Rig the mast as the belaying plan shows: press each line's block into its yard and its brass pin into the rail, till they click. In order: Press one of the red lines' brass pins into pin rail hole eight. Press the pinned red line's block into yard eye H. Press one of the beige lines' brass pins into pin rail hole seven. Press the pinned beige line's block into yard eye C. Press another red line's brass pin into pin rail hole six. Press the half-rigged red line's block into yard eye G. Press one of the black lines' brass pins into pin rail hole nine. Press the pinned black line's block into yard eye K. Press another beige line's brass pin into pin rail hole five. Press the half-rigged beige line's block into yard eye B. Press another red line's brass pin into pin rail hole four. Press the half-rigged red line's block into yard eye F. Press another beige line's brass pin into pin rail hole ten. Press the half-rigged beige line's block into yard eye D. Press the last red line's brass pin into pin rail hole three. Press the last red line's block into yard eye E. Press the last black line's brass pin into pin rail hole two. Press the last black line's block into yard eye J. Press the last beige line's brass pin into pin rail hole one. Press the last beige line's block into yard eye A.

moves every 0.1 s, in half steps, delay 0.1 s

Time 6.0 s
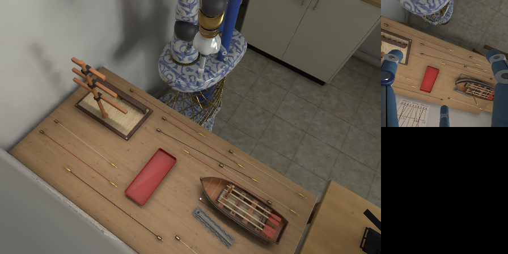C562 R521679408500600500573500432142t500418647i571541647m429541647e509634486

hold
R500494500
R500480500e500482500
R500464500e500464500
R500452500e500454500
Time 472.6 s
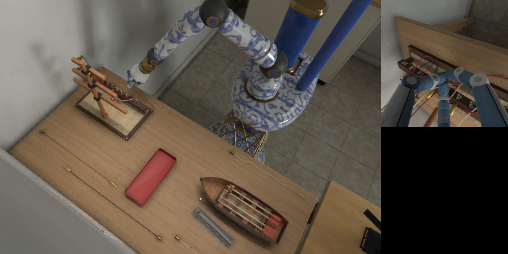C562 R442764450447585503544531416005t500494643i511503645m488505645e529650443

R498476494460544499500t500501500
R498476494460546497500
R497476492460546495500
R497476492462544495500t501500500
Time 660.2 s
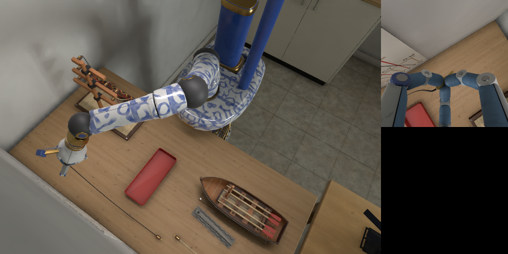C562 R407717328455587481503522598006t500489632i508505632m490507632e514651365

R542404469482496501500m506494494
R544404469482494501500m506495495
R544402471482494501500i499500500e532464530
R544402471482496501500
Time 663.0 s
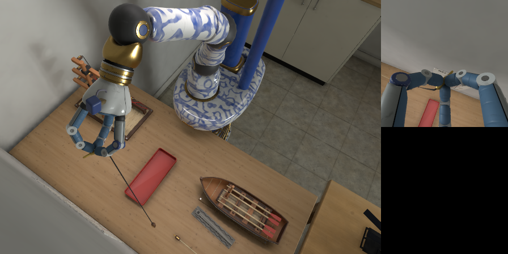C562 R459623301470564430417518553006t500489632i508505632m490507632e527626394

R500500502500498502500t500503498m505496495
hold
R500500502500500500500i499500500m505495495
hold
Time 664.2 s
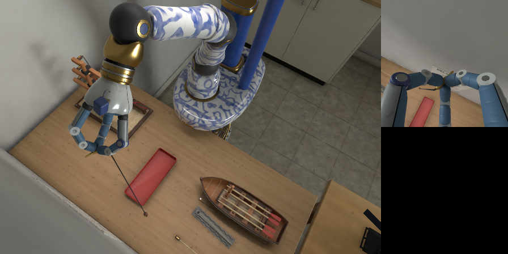C562 R460623302470565430413511547006t500489632i508505632m490507632e527626395

R514502507516464531500
R519502511518458535500m506495495
R521500511520456537500t500504497i498499499m507494494
R521500511518454537500i497499499
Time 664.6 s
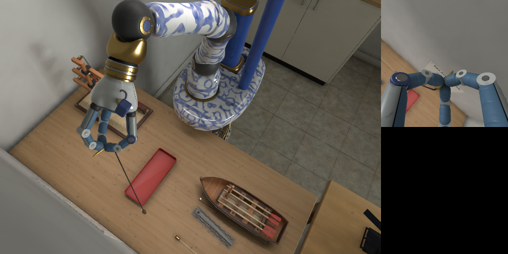C562 R463624304474567430403485521006t500489632i508505632m490507632e527624398

R519502509518454537500
R521500511516454537500
R521500511516454537500
R521502511516454537500
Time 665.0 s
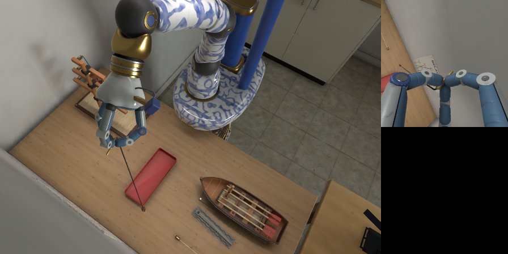C562 R468624306479569431410458486006t500489632i508505632m490507632e527623402

R519502511514454537500e503498508
R519502511514454535500e503498508
R521502509514452535500
R519500511514452535500
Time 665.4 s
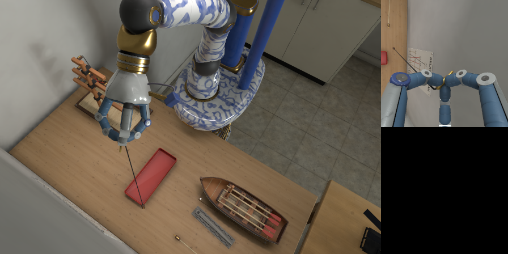C562 R472624308483572433434441454006t500489632i508505632m490507632e527622404

R519500511512452535500
R521500511512450535500
R521502511512450535500
R519502511510450535500
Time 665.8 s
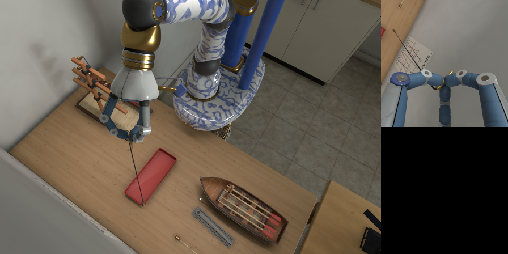C562 R476625310488574434472434430006t500489632i508505632m490507632e526621407

R521502509510450535500
R521500511508450536500
R519500511508450534500
R519500511508450534500
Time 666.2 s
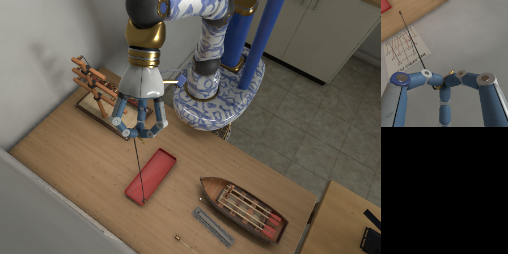C562 R481625312492576435517437424006t500489632i508505632m490507632e525620409

R519502509506450534500
R521502509506450534500
R521500511506450534500
R519502511506448534500
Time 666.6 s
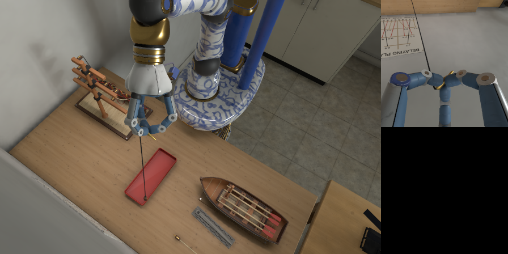C562 R485625314496578437557450435006t500489632i508505632m490507632e525620412

R519502509504448532500
R521500511504448532500
R521500511502448532500
R521502509502448532500
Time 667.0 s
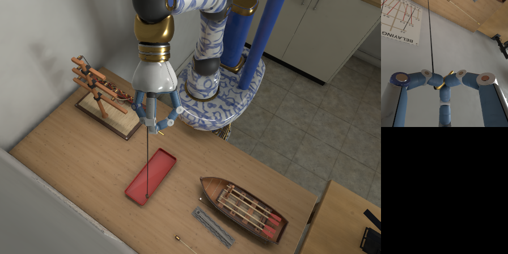C562 R489626316501580439587470462006t500489632i508505632m490507632e524619414

R519502511502448532500
R519502511502446532500
R519500511500446530500
R519500509498448530500
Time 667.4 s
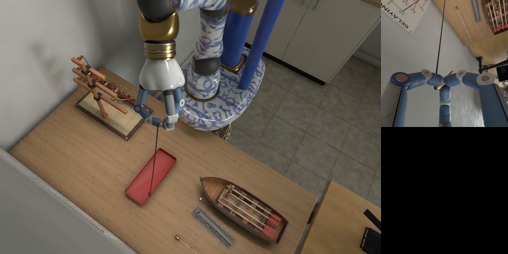C562 R493626319505581442600492498006t500489632i508505632m490507632e524619415

R521502509498448530500
R521502511498448530500
R517502509498452526500
R513500507499458522500
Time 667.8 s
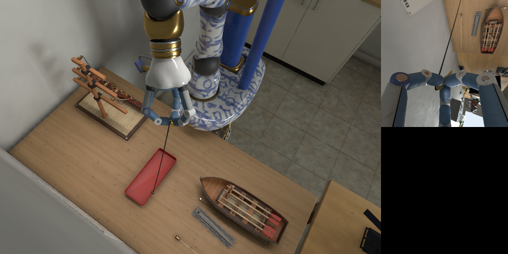C562 R498627320510582443593514535005t500489632i508505632m490507632e524619417

R510500505499470516500
R508500503499482510500t500504498i499500500m506495495
R504500502498492504500t500503499m505496496
R500500500
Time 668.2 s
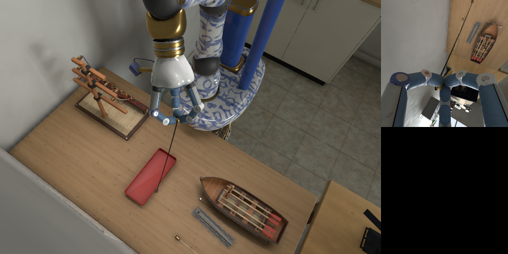C562 R500627322512582445582523552005t500489632i508505632m490507632e524619417

Rt500503498m505495495
hold
hold
hold
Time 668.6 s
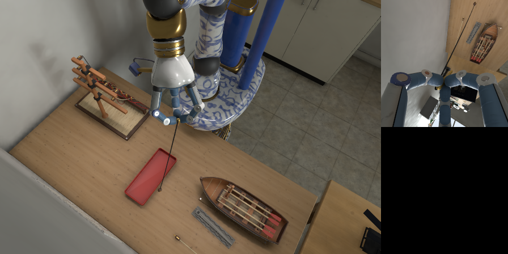C562 R500627321512582445582523552005t500489632i508505632m490507632e524619417

hold
B499501500
B495503500
B489507500
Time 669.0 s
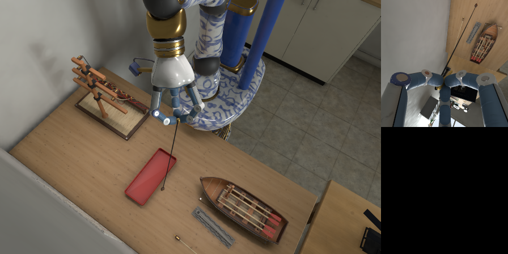C562 R500627321512582445582523552005t500489632i508505632m490507632e525619418

B482512500
B477516500
B472518500
B468521500
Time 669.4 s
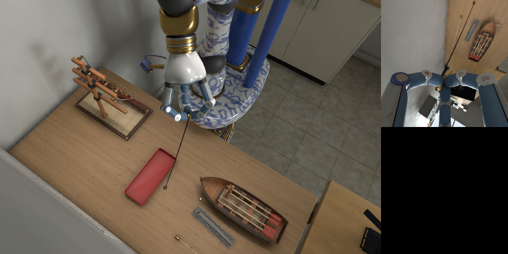C562 R509627325512582445582523552005t500489632i508505632m490507632e535619422

B464523500
B462525500
B459527500
B459527500
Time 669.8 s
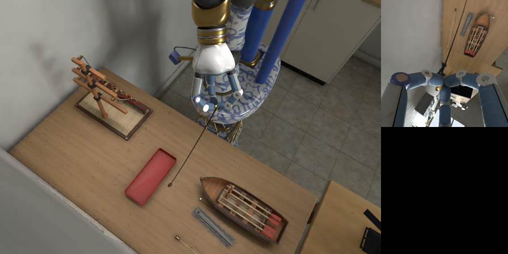C562 R526627333512582445582523552005t500489632i508505632m490507632e552619430

B458527500
B460526500
B461525500
B464523500
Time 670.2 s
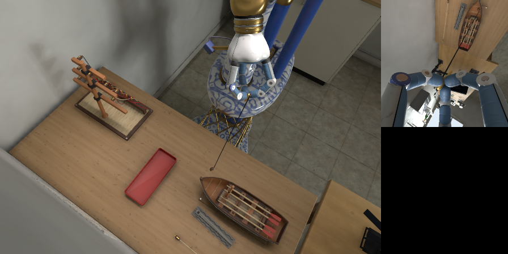C562 R545627341512582445582523552005t500489632i508505632m490507632e571619438

B467522500
B472519501
B477515501
B482511500
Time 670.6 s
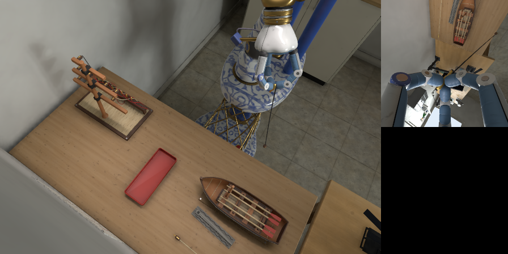C562 R559627347512582445582523552005t500489632i508505632m490507632e584619444

R498500502500498500500 B488508500
hold
R500500498
hold
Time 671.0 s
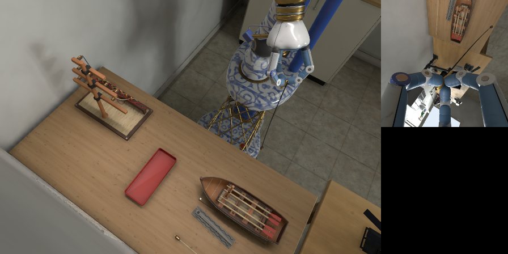C562 R564627350512582445582523553005t500489632i508505632m490507632e588619446

hold
hold
hold
hold
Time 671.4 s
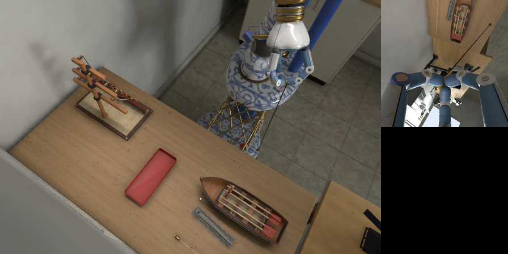C562 R564627350512582445582523553005t500489632i508505632m490507632e588619445

hold
hold
hold
hold
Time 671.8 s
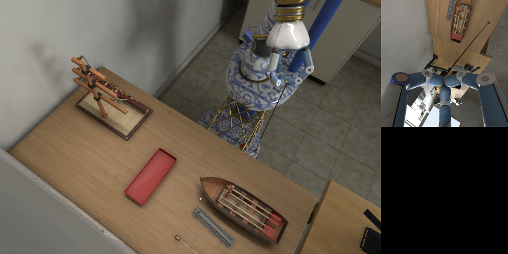C562 R564627350512582445582523553005t500489632i508505632m490507632e588619445

R510500495
R523500486
R542500475
R560498466
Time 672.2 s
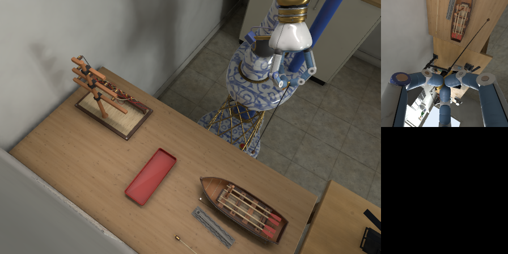C562 R567627348512582445582523553005t500489632i508505632m490507632e589619444

R577498455
R587498450500502500500
R591502446
R587504450
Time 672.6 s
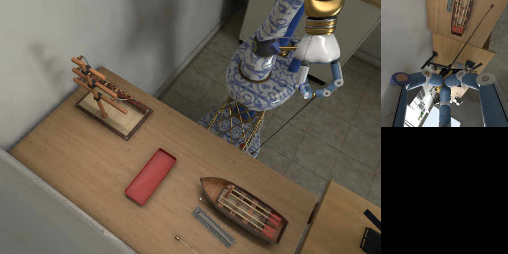C562 R584627338511583445582523552005t500489632i508505632m490507632e593620437

R575514455
R560528466
R539546477
R523562488
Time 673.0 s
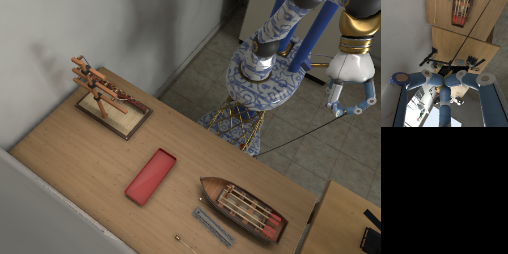C562 R598631329511583445582523552005t500489632i508505632m490507632e597622434

R510572495i500499500m506495495
R502580500500502500500t500504497i499498499m506494494
R498582500i498498499m507494494
R500584500
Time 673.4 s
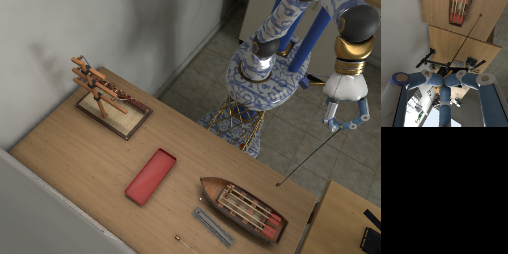C562 R600647328511583445582523552005t500489632i508505632m490507632e595619441

R498582502
R498580502
R498580502
R492574505
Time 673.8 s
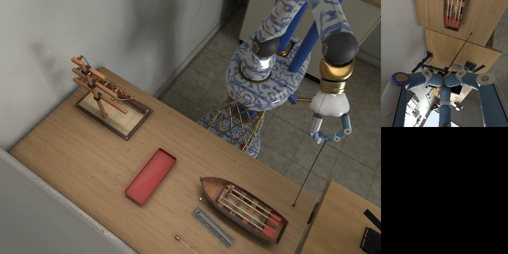C562 R600665328511583445582523552005t500489632i508504632m490507632e594619444

R481558513
R467538522
R452516533t500503498i500500499m504496496
R439500542
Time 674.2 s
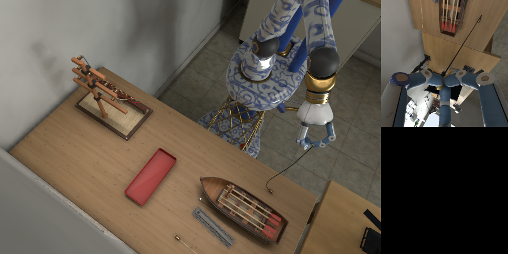C562 R595676332511583445582523552005t500489632i508504632m490507632e591618449

R431490547m505495495
R427486549
R425488551
R423490553e473500542
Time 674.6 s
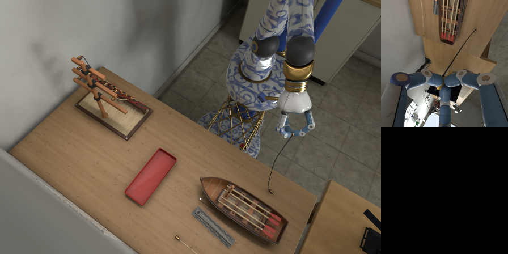C562 R581674342511582445582523552006t500489632i508505632m491507632e587617458

R421492553500500500500
R419496553
R416498556
R418498556i499499500
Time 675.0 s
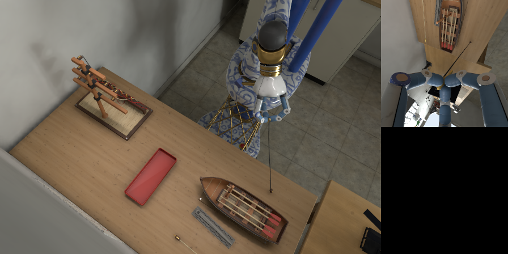C562 R564673353512582444582523552006t500489632i508505632m491507632e582618466

R425500551
R437500542
R454500531i499500500
R471500520
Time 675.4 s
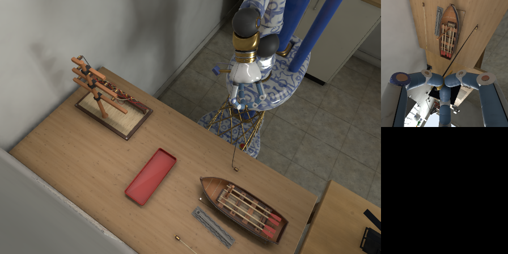C562 R549673363512582444582523552005t500489632i508505632m490507632e580618470

R487500509
hold
hold
hold
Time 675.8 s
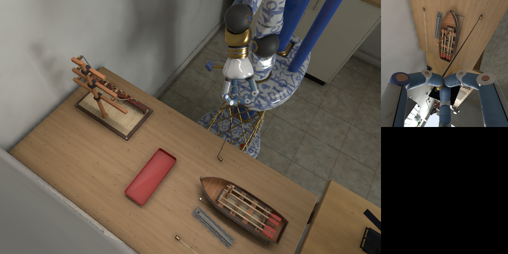C562 R547673365512582445582523552005t500489632i508505632m490507632e580618470

hold
hold
R498498502
R490498507
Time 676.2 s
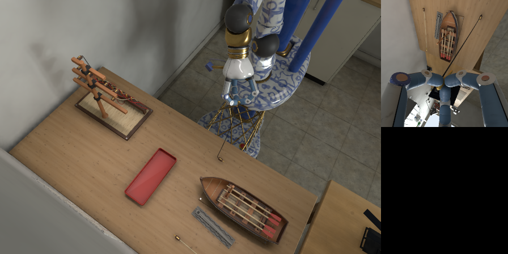C562 R547673365512583445582523552005t500489632i508505632m490507632e580618470

R479500513
R464500524e491502509
R448498536e477506518
R433498547e460512529
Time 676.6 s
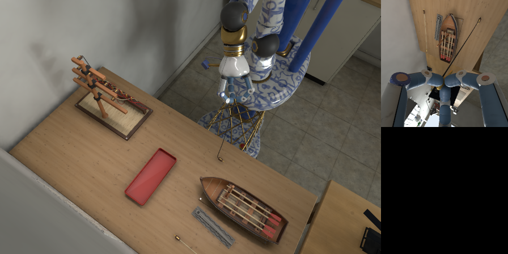C562 R541673369512582445582523552005t500489632i508505632m490507632e578619472

R423500551e444518538
R421500553e433526547
R419502555500502502500t500504498e427534553
R418506556500504502500t500504497m506494494e427542555
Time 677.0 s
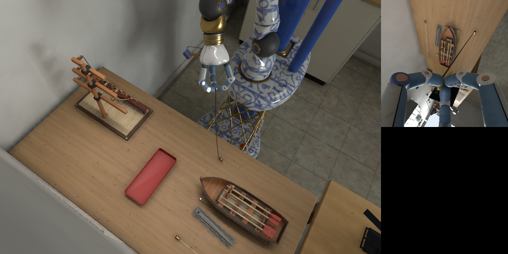C562 R525673379512582445582523552005t500489632i508505632m490507632e564624481

R419508555498508502500i498499499e432548557
R421512555498512502500e438552558
R423516555498514504500e446554556
R423518553496518504500e453556553
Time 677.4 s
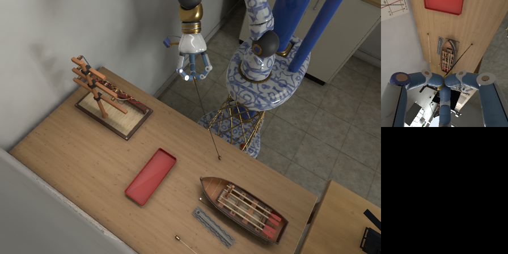C562 R508675391508582443585525546005t500489632i508505632m490507632e550635493

R425522551494520504500e475542544
R425526553494520504500
R427528551496520504500
R429532551496520504500i499499500
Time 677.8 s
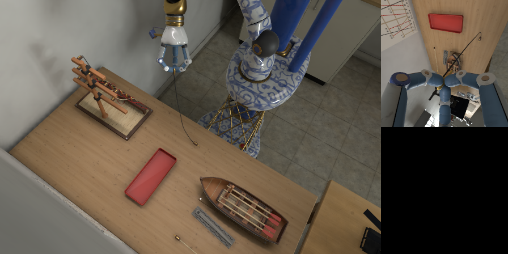C562 R492680402498579439590528534005t500489632i508505632m490507632e546643501

R429534549494520504500t500503498i499500500m505495495
R431536549494520504500t500504498
R431540549494522504500t500504497i498499499m506494494
R435544546494522504500
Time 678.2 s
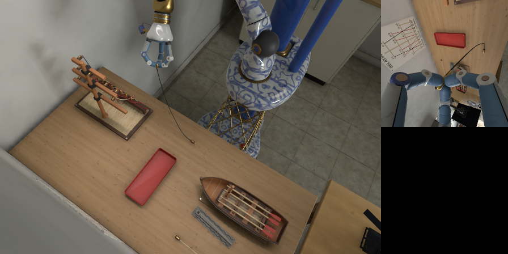C562 R477688412487577437593531519005t500489632i508505632m490507632e545648506

R437548544494522504500
R441554540496524504500
R446560536494524504500e501510512
R458570529494524506500e503508512
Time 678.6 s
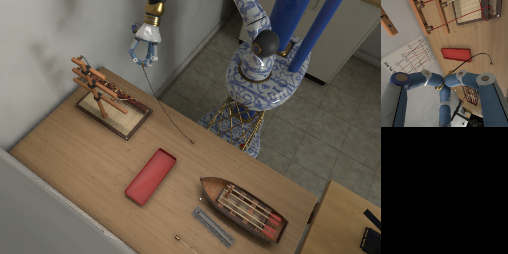C562 R463698421475574437594534503005t500489632i508505632m490507632e544652510

R469582522494526506500
R479594513494528504500
R486600507494528504500
R492606505494530504500
